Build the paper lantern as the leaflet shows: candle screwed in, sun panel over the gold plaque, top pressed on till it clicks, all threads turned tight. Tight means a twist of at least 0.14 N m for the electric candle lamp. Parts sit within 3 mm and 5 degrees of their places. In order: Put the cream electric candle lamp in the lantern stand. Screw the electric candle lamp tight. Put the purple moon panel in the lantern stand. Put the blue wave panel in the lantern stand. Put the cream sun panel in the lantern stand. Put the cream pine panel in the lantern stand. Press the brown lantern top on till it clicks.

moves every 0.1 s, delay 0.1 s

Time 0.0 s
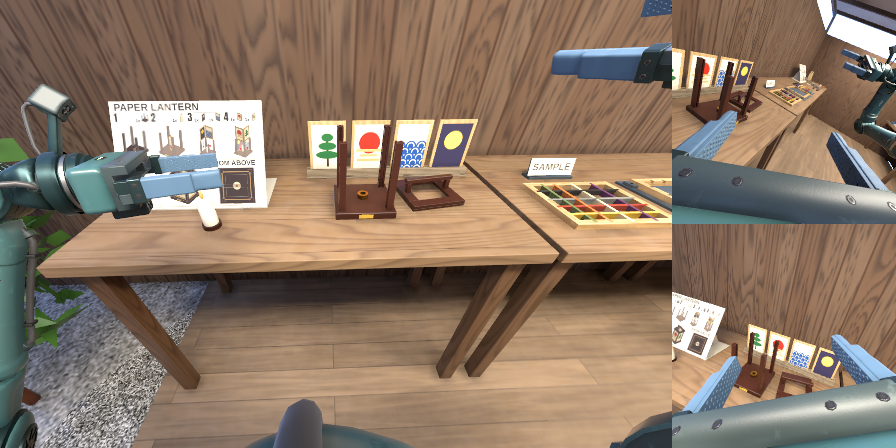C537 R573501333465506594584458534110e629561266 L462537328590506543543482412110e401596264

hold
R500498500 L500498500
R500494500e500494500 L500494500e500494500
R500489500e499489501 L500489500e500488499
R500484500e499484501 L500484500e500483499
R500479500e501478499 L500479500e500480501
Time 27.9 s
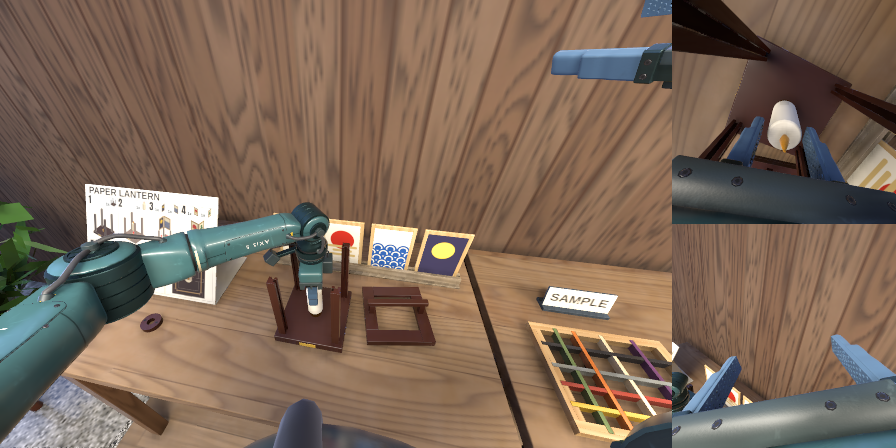C537 R573501333465506594584458534110e629561266 L489628346499600500498500600048e430563301

L500500500500486500500
hold
hold
L500500500500500500479
hold
hold
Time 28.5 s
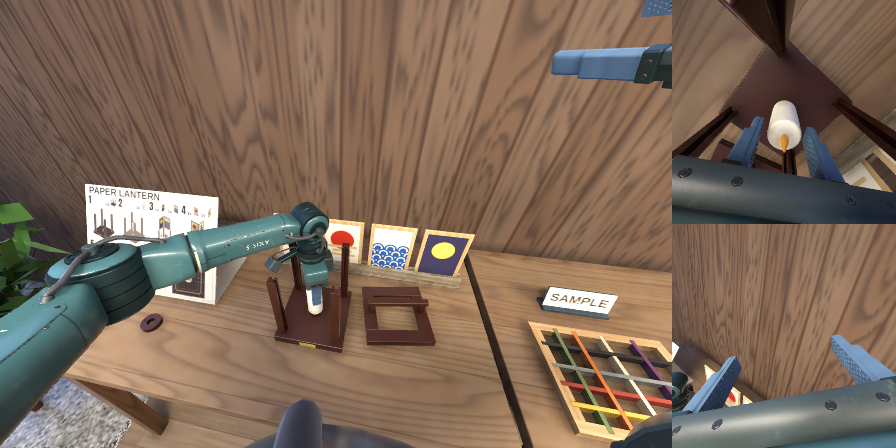C537 R573501333465506594584458534110e629561266 L489628346500600499472501596048e430564301

hold
hold
hold
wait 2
L500500500500503500500
L500500500500512500500
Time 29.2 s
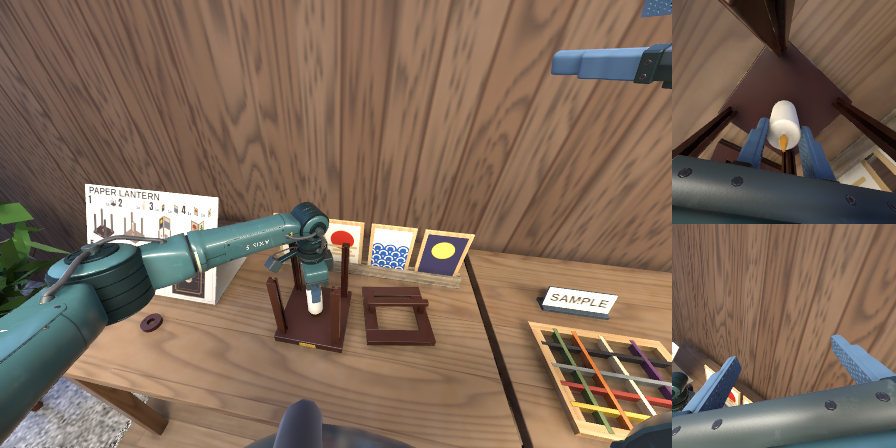C537 R573501333465506594584458534110e629561266 L489628346500600499472501596036e430564301

L500501500500524500500
L500501500500535500500
L500501500500543500500
L500501500499546499500
L500501500499547499500
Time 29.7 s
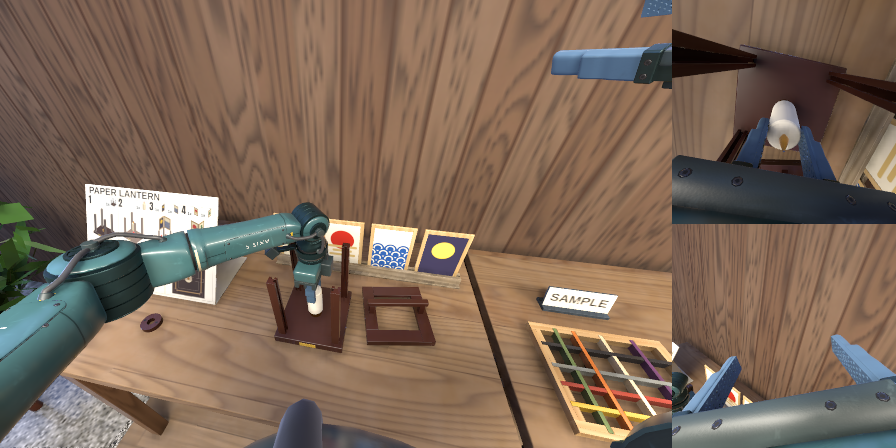C537 R573501333465506594584458534110e629561266 L489628346500600500529500596036e430563301

L500501500499541500500
L500501500499528500500
L500501500499519500500
L500501500499516500500
L500501500499515500500
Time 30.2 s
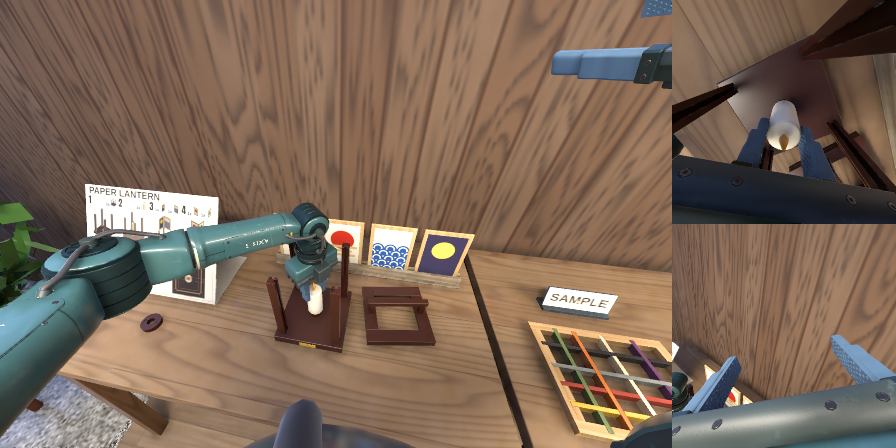C537 R573501333465506594584458534110e629561266 L489628346500600500577500564036e430561301

L500501500499515500500
L500501500499516500500
L500502499499523500500
L500502499499535500500
L500502500499544500500
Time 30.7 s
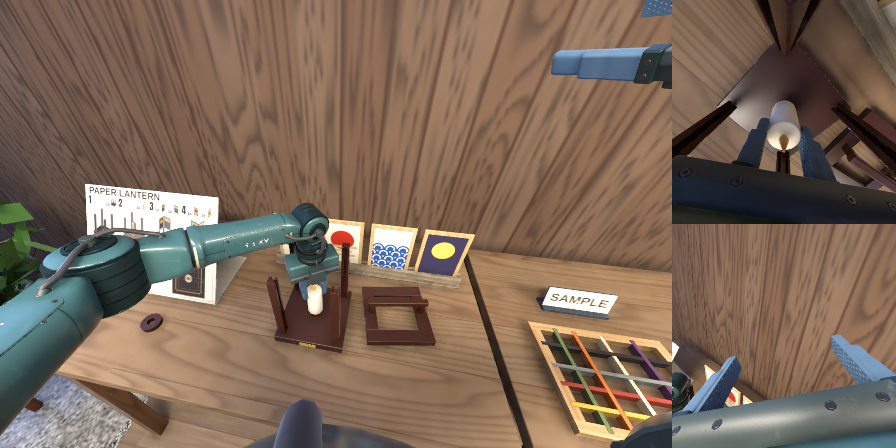C537 R573501333465506594584458534110e629561266 L489628346500600501595500532036e430561301

L500501500498547500500
L500502500498548500500
L500502499499548500500
L499501500499548500500
L499501500499548500500
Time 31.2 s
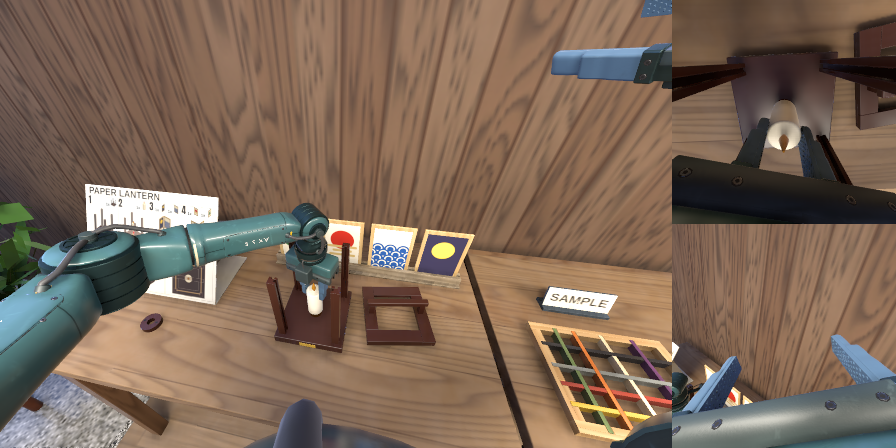C537 R573501333465506594584458534110e629561266 L489628346500600500585500448036e430560302

L499502500499548500500
L499502500499548500500
L499501500499547500500
L499501500499547500500
L499501500499548500500
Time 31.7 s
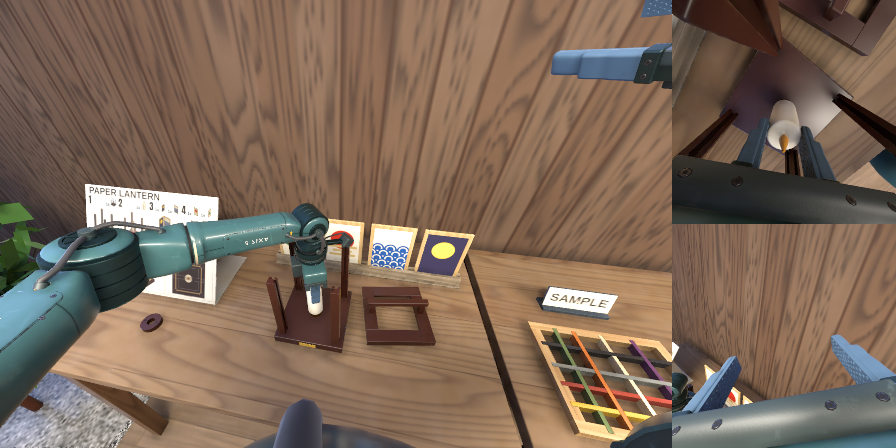C537 R573501333465506594584458534110e629561266 L489629346500600501514501401036e430558302

L499501500498548500500
L499501500498548500500
L499501500498548500500
L499501500499548501500
L499501500499548501500
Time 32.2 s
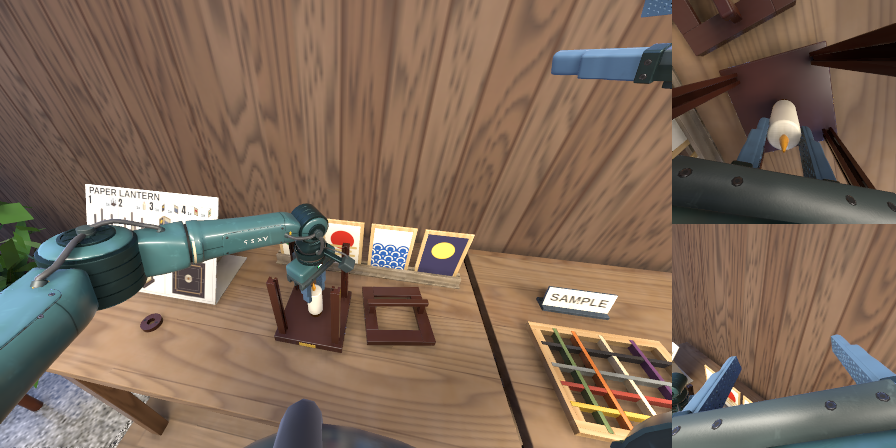C537 R573501333465506594584458534110e629561266 L489629346501600501438501421036e430558302

L499500500499548501500
L499500500499548501500
L499500500499548501500
L500500500499547501500
L500500500499547501500
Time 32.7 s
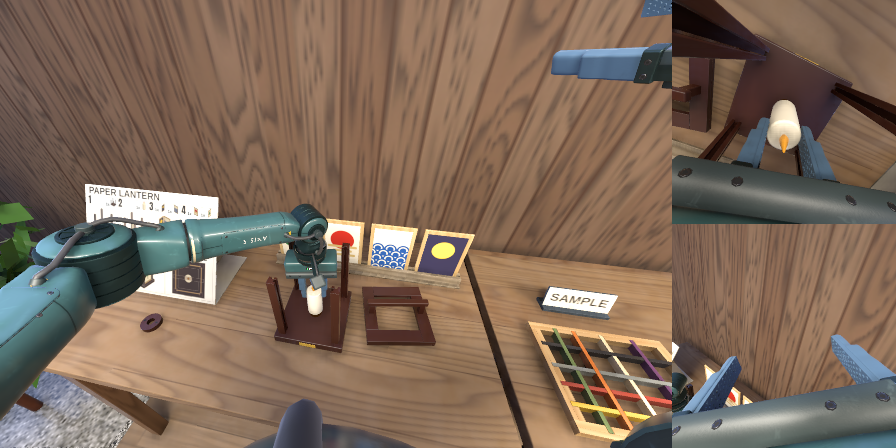C537 R573501333465506594584458534110e629561266 L489629346501600500400501507036e430557302

L500500500499542501500
L500500500499534501500
L500500500499523501500
L500500500500511501500
hold
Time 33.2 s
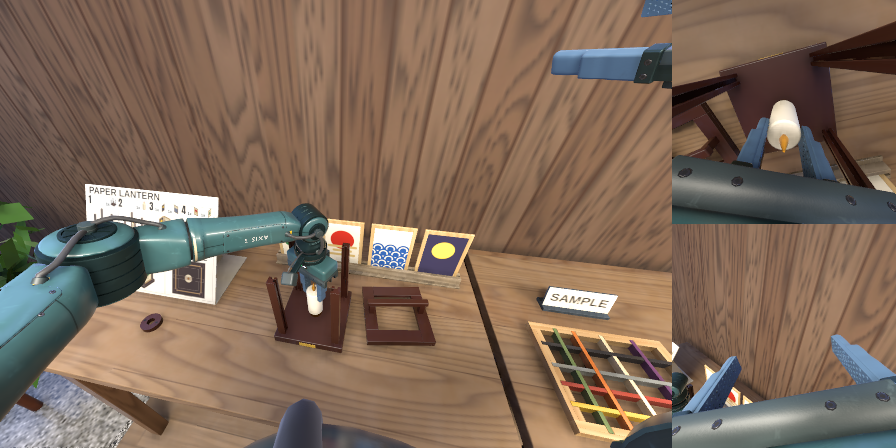C537 R573501333465506594584458534110e629561266 L489629346500600500421500561036e430556302

hold
L500500500500500500512
hold
hold
hold
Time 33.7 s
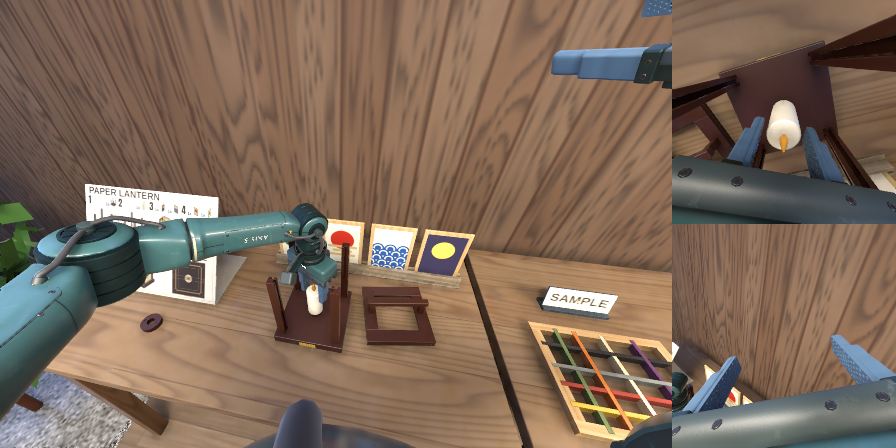C537 R573501333465506594584458534110e629561266 L489629346500600500423501564048e430556302

L500500500500498501500
L500499500500489501500
L500499500500477500500
L500499500501463500500
L500499500501453500500
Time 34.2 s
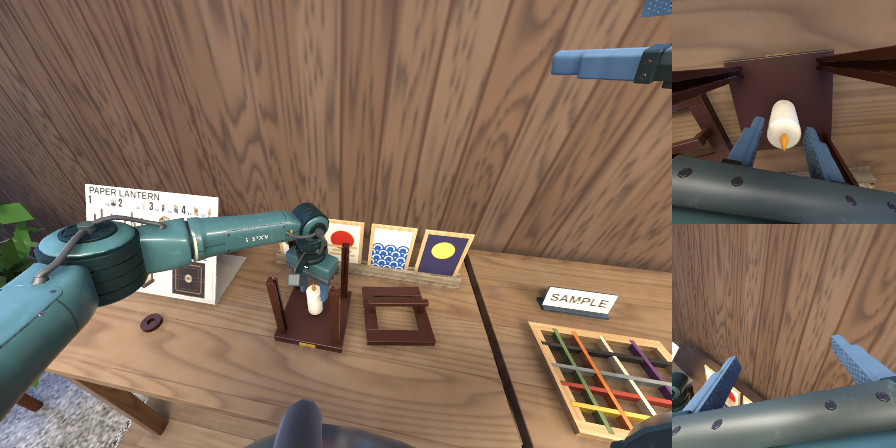C537 R573501333465506594584458534110e629561266 L489629346500600500410500543048e431556302

L500499500500448500500
L500500500500446500500
L500500500500445501500
L500500500500445501500
L500500500501446500500
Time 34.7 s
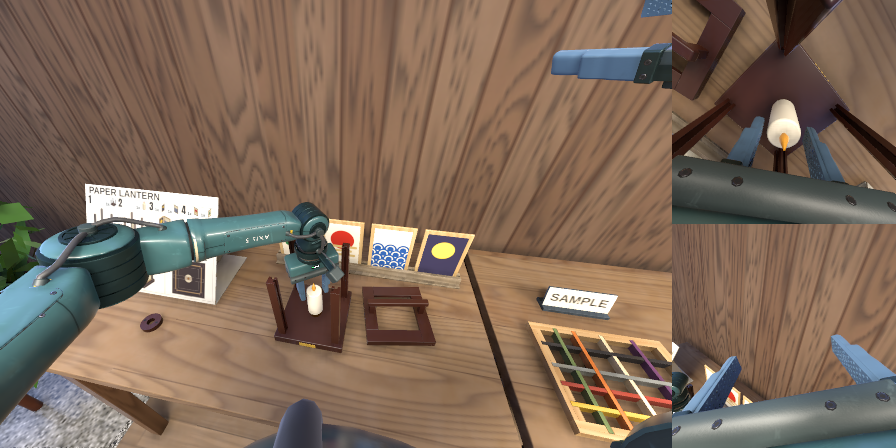C537 R573501333465506594584458534110e629561266 L489628346499600499414499450048e431557302

L500500500501449500500
L500499500501458500500
L500500500500469500500
L500500500500483500500
hold
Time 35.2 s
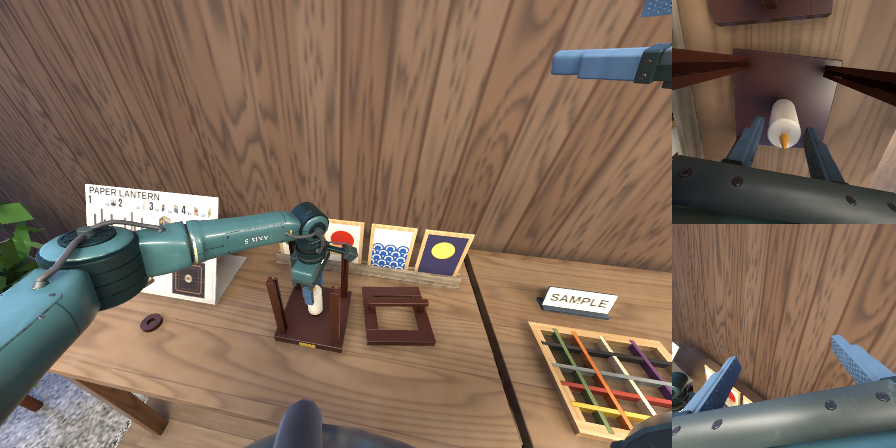C537 R573501333465506594584458534110e629561266 L489628346500600499472499404048e430558302

hold
L500500500500500500479
hold
hold
hold
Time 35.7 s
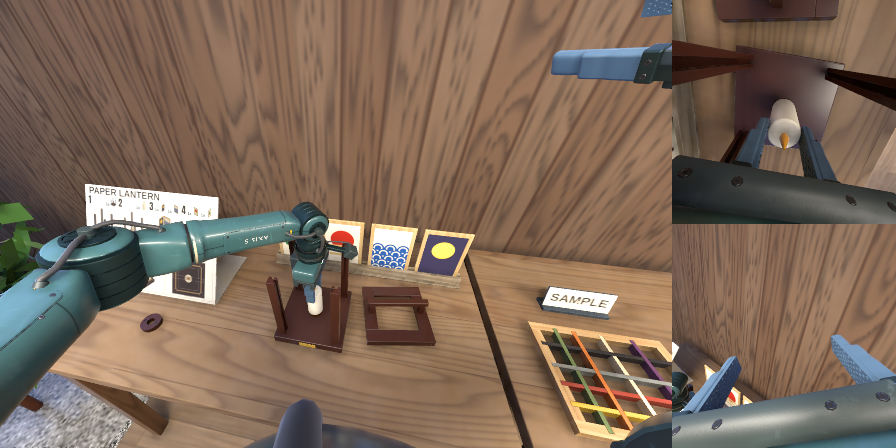C537 R573501333465506594584458534110e629561266 L489628346500600500474500403037e430558302

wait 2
L500501500500505500500
L500502500500512500500
L500502500500521500500
L500503500500530500500
L500503500500536500500
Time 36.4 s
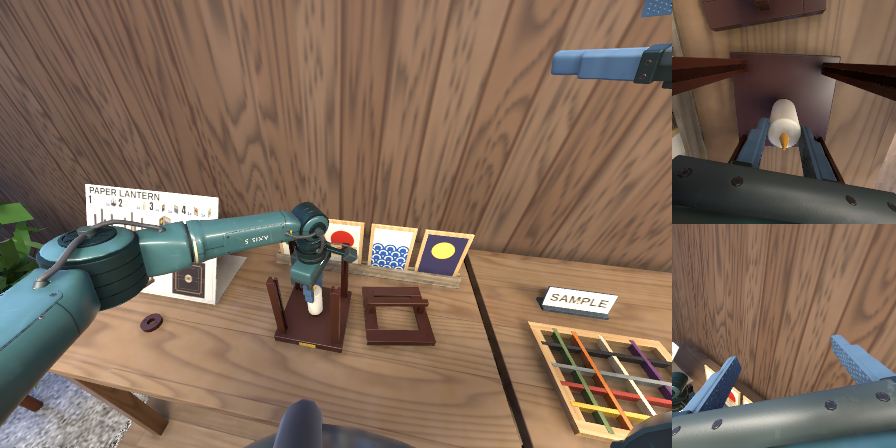C537 R573501333465506594584458534110e629561266 L489628346500600500458500409036e430558302

L500503500499538500500
L500502500499532500500
L500502500499521500500
L500502500499513500500
L500502500499512500500
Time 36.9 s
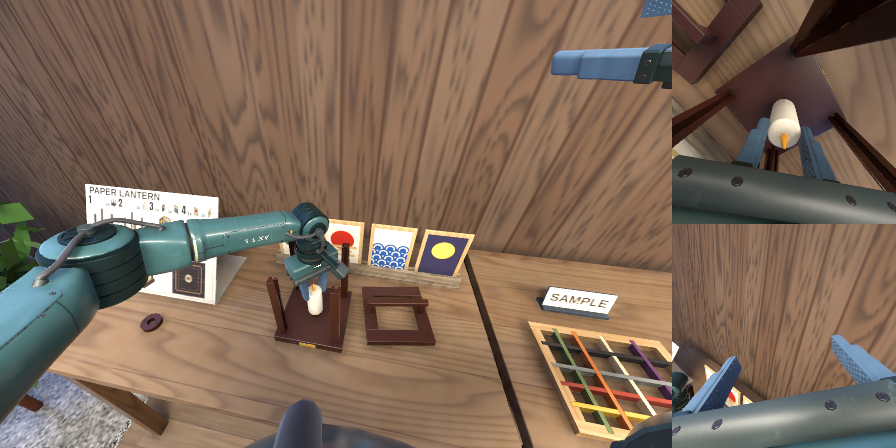C537 R573501333465506594584458534110e629561266 L489628346500600500417500444036e430557302

L500502500499512500500
L500502500500512500500
L500502500500513500500
L500502500499513500500
L500502500499511500500
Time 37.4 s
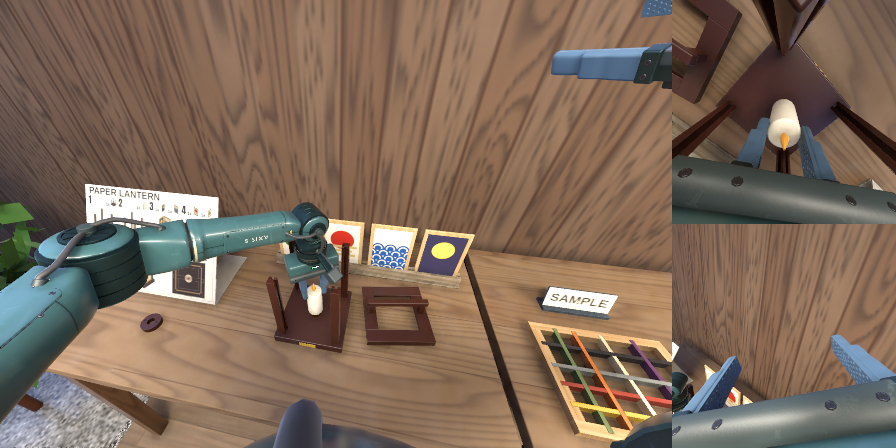C537 R573501333465506594584458534110e629561266 L489628346500600500406500465036e430557302

L500502500500508500500
L500502500500506500500
L500500500500498500500
hold
hold
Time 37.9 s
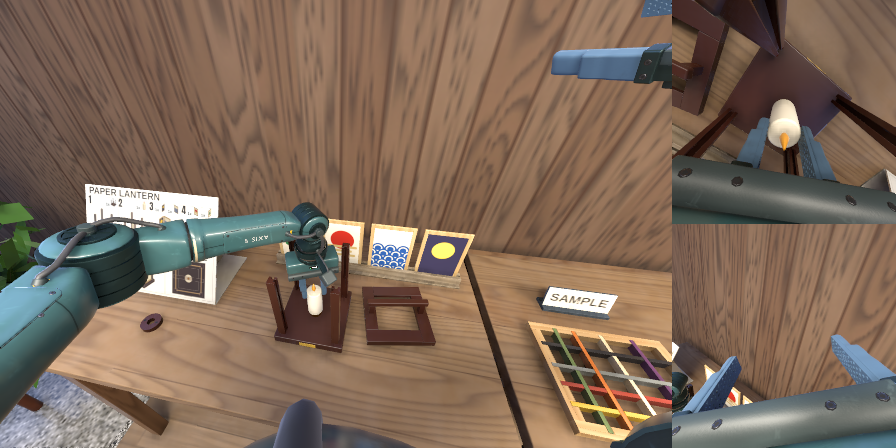C537 R573501333465506594584458534110e629561266 L489628346500600500403500476036e430557302

hold
hold
L500500500500499500516
hold
hold
hold
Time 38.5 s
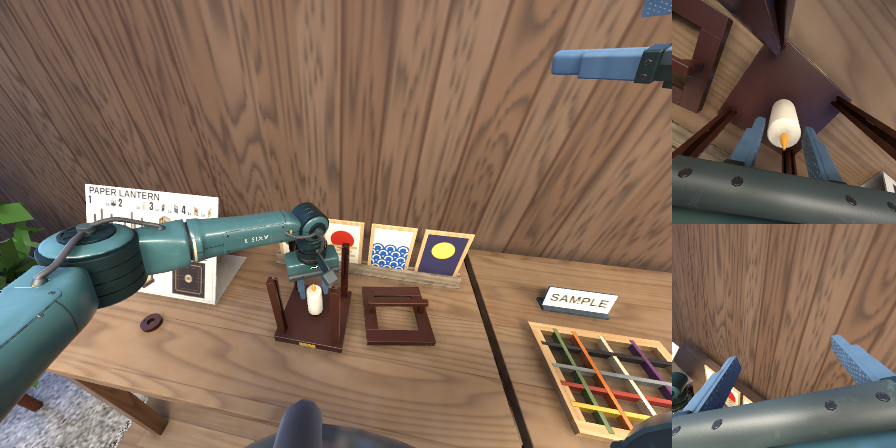C537 R573501333465506594584458534110e629561266 L489628346500600500404500473045e430557302

hold
hold
R500504502499499500482 L500497500500496500500
R500509504498498499468 L500493500500492500500
R500517508496496498500 L500487501500485500500
R500524511495495498466 L500481501500478500500
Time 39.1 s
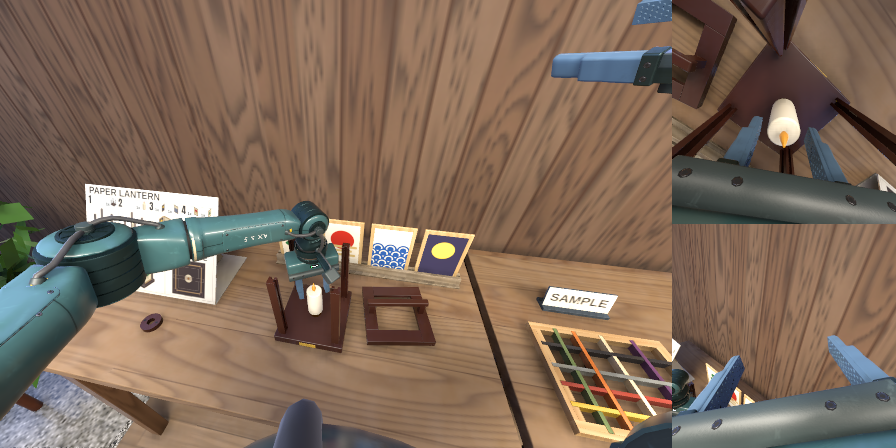C537 R573503334464508593584458536098e629563267 L489627346500600500406500467052e430556302

R500532516493493498500 L500474500500470500500
R500539519491491497469 L500468500500464500500
R500545522490489496500 L499464500500458500500
R500549523489489495473 L499461500500455500500
R500551524489489495500 L495463499501455499500
